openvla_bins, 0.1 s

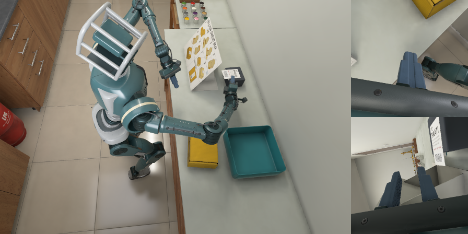R 346 -228 1278, 19 -80 57, -1 58 82, 28. L 5 -178 1199, 36 80 47, -76 55 -34, 0. Base. Camera 1142, 6 -49 -87

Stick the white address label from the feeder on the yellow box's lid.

126 127 128 128 127 127 65 128 128 128 128 128 128 0 128 128 128
